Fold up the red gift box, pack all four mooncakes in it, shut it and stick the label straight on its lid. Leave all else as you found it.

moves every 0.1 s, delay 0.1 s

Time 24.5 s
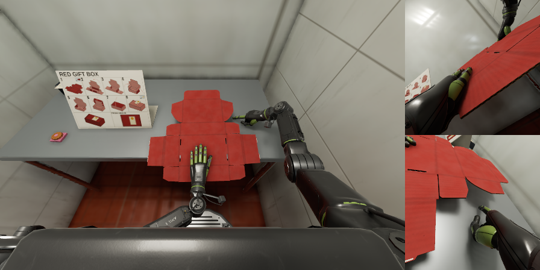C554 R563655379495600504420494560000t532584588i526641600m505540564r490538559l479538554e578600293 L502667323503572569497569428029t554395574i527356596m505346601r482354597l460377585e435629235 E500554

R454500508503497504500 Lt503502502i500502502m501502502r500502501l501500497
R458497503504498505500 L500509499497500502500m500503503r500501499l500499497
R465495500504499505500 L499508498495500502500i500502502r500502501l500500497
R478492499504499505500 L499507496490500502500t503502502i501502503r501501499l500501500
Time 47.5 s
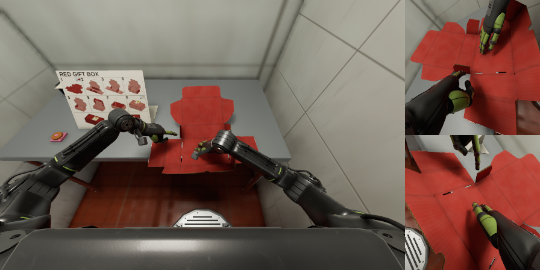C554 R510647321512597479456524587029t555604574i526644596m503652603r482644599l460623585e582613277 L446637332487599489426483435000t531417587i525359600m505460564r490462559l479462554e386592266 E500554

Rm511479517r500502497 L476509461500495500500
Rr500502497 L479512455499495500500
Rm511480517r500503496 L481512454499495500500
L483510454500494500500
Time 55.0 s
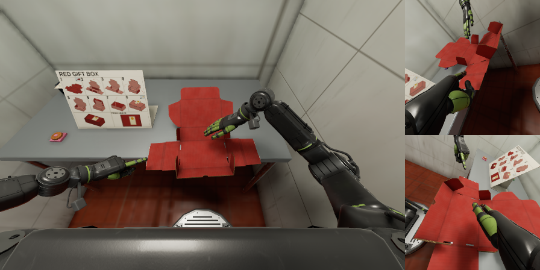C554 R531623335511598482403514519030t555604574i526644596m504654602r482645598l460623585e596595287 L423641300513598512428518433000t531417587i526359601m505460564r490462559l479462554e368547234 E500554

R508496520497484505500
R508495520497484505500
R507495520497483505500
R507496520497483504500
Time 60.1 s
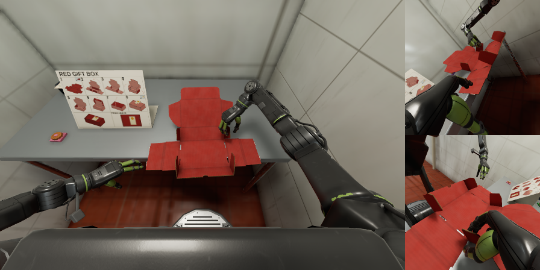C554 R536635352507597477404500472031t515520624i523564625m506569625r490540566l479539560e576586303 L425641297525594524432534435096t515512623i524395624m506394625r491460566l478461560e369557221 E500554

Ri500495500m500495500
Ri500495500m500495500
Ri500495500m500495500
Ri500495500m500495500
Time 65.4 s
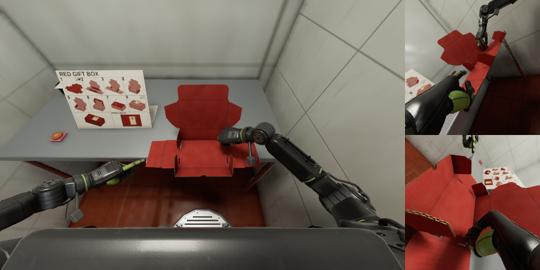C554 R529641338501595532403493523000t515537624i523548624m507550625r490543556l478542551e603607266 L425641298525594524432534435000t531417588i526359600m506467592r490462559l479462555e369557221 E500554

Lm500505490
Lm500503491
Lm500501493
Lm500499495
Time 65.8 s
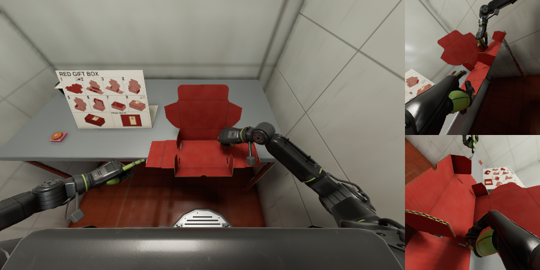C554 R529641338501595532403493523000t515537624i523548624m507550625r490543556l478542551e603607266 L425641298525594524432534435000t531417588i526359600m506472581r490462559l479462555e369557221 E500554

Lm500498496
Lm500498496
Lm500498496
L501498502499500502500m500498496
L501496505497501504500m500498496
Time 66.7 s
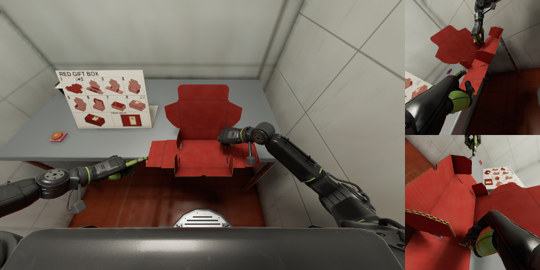C554 R529641338501595532403493523000t515537624i523548624m507550624r490543556l478542551e603607266 L426639301516598515426522436000t531417588i526359600m506465569r490462559l479462555e368551232 E500554

L504495509495503506500m500497497
L503495510495503507500m500497497
L502494512494503509500m500497497
L503493514492504511500
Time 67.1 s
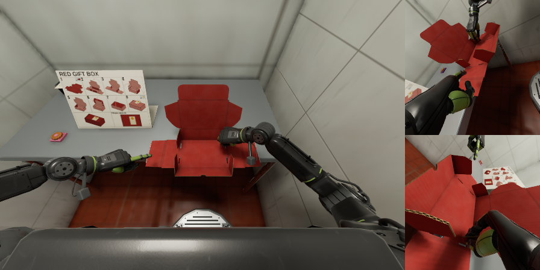C554 R529641338501595532403493523000t515537624i523548624m507550624r490543556l478542551e603607266 L427638305506600506421508439000t531417588i526359600m506461565r490462559l479462555e368552237 E500554

L503492517490505513500
L503492518490505514500
L503493514491505513500
L504494508491504512500
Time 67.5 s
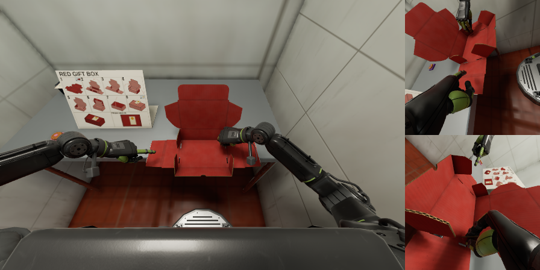C554 R529641338501595532403493523000t515537624i523548624m507550624r490543556l478542551e603607266 L427635312486599492417484446000t531417588i526359600m506460564r490462559l479462555e369558249 E500554

L501499492494503508500
L498505472499501502500
L496513460501500498500
L497519460502500497500
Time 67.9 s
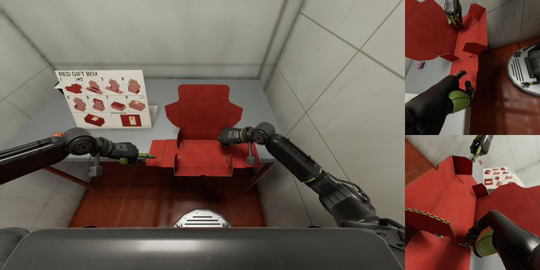C554 R529641338501595532403493523000t515537624i523548624m506550624r490543556l478542551e603607265 L426638302480597488417477449000t531417588i526359600m506460564r490462559l479462555e368556246 E500554

L498525473
L500531489
L501527503500500499500
R501500500500501500500 L500517511
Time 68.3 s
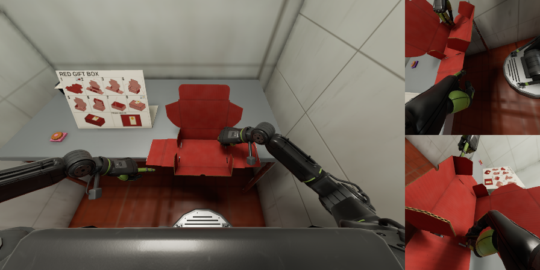C554 R529641338501595532403493523000t515537624i523548624m506549624r490543556l478542551e603607266 L425650297482598489417479448000t531417588i526359600m506460564r490462559l479462555e369558245 E500554

R501500502500503500500 L499508514
R501500504500505500500 L499503515
R502500506500505500500 L500500514
R501500507 L501499511
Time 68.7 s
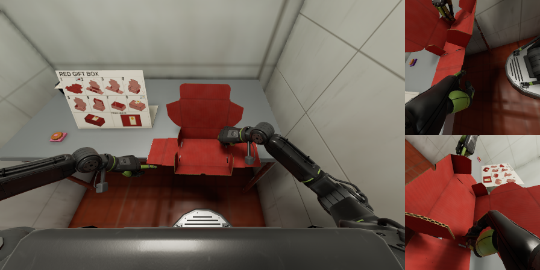C554 R529641340503595532404493529000t515537624i523548625m506549624r490543556l478542551e602608266 L424652303483598489417480448000t531417588i526359600m506460564r490462559l479462555e370561250 E500554

R501500505 L501498507
R501500502
hold
Rt505530486i496486493
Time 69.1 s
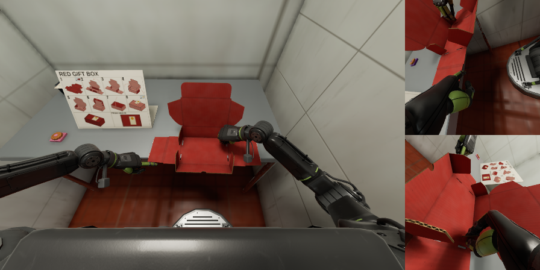C554 R529641341503595532405493529000t516537624i523548625m506549624r490543556l478542551e602608267 L425652305483598490417480448000t531417588i526359600m506460564r490462559l479462555e370562251 E500554

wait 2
Ri495488494
L500499498
hold
L501499499
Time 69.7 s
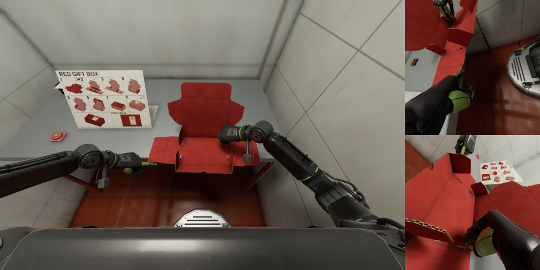C554 R529641341503595532405493529000t516537624i525548625m506549624r490543556l478542551e601608267 L424652304483598490417480448000t531417588i526359600m506460564r490462559l479462555e370562250 E500554

hold
hold
L501495495
L501490490
L500485492
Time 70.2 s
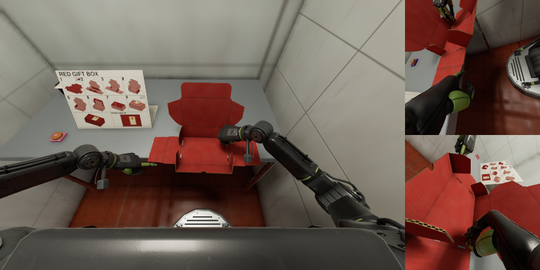C554 R529641341503595532405493529000t516537624i525548625m506549624r490543556l478542551e602608267 L424650302483598490417480448000t531417588i526359600m506460564r490462559l479462555e369560248 E500554

L501481496
L501484498
L501489499
L501493499
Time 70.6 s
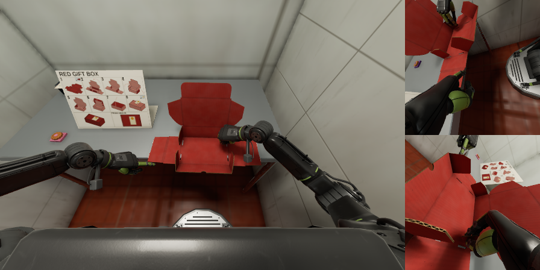C554 R529641341503595532405493529000t516537624i525548625m506549624r490543556l478542551e601608267 L424644302483598490417480448000t531417588i526359600m506460564r490462559l479462555e369558246 E500554

hold
Ri494487493m498484491
hold
Lt498515516i500519515m500502516r500499505l500499504
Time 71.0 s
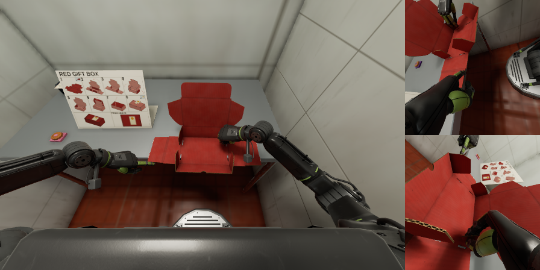C554 R529641341503595532405493529000t515537624i522549625m506549625r490543556l478542551e602608267 L425644302483598490417480448000t531417588i526359600m506460564r490462559l479462555e369557246 E500554

Ri496485492 Lt490561537i498544525m500475553
Lt488585533i498529519m501441558r500499504l500499504
Lt487570517i499512507m501439539l500500501
Ri495487494 Li499504502m501464509r500499501l500500501
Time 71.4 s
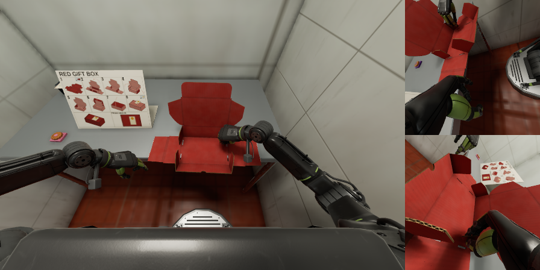C554 R529641341503595532405493529000t516536624i525548624m506549625r490543556l478542551e602608267 L425644302483598490417480448077t519494626i524393623m506412626r490461564l479461559e369558246 E500554

Lt496517497i499502501m500482499r500499501
Ri495486493 Lt498509498r500499501
Rt505529486i497484491 Lt499506498i500499500r500499501
hold
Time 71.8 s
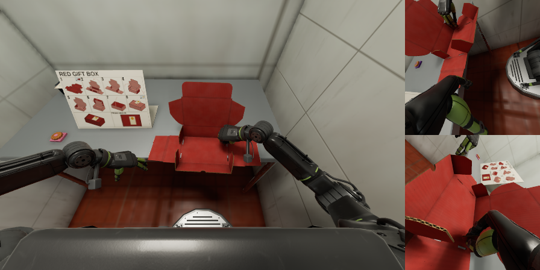C554 R529641341503595532405493529000t516537624i523548625m506549625r490543556l478542551e602608267 L425644302483598490417480448096t515511623i523394624m506394625r490460565l479461560e369558246 E500554

Ri496486493 Lr500500501
Lt514501500i499492497m498510501r500502495l501501495
Lt515500500i500494497m498515501
Ri497484492 Lt514490502i500494497m498515501r500502495
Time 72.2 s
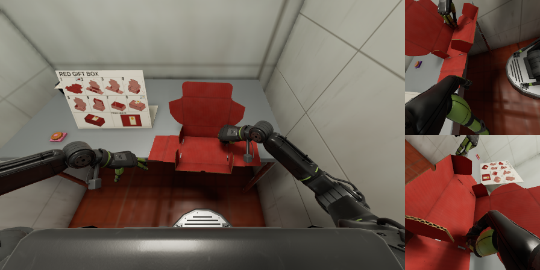C554 R529641341503595532405493529000t515537624i521549625m506549625r490543556l478542551e602608267 L425644302483598490417480448096t526512623i523390623m504403626r490461562l479462556e369558246 E500554

Lt505469504i501494497m498514499r500501497
Lt501464503i501494497m500514498
Rt504529486i496486493 Lt500464499i501494497m501514498
Lt500465493i500494497m501513497
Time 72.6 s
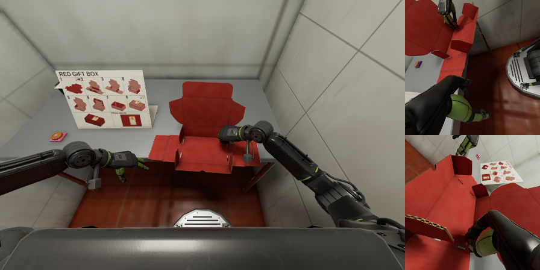C554 R529641341503595532405493529000t516537624i523549625m506549625r490543556l478542551e602608267 L425644302483598490417480448055t531476627i524389622m504421625r491462559l479462554e369558246 E500554

Lt501466488m501513496
Ri496484492 Lt501469484i500494497m500513495
Lt500472480i501494497m500512495
Lt500476478i501494497m500512494
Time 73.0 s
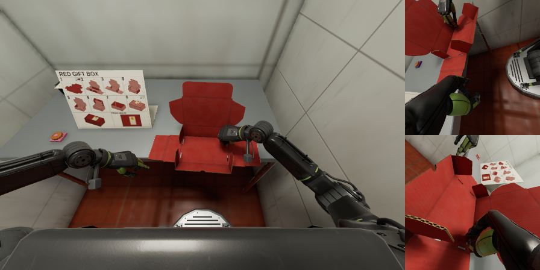C554 R529641341503595532405493529000t516537624i524548625m506549625r490543556l478542551e602608267 L425644302483598490417480448009t532435609i524383619m504438619r491462559l479462554e369558246 E500554

Ri495486493 Lt499483479i501495496m501511493
Lt500490486i500495497m501511493
L503497505500497500500t500496492i500495496m500510492
L508491517499490501500i500495496m500509492
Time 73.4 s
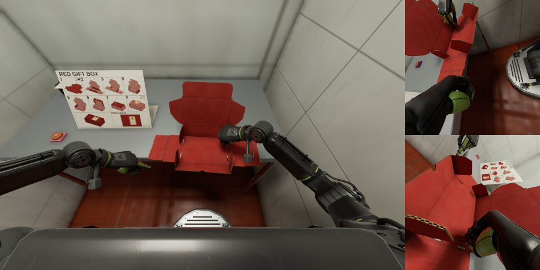C554 R529641341503595532405493529000t516536624i525548625m506548625r490543556l478542551e602608267 L425643303483598489418480447000t532417589i524378616m505453610r491462559l479462554e369558246 E500554

L513487528498485502500i501495496m499509491
L516485532498484502500m500508491
L516485532499484502500m500507490
L515485531499484502500i500495496m501507490
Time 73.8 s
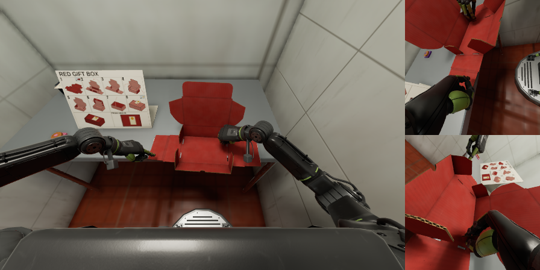C554 R529641341503595532405493529000t516536624i525548625m506548625r490543556l478542551e601608267 L431638316483597482433476430000t532417587i525377615m505463598r491462559l479462554e372563257 E500554

L515486530498484502500i500495496m501506490
L516489529497483502500i500495496m500505490
L517493528497484502500i501495496m500504490
L518497527497484502500i501495496m500502492
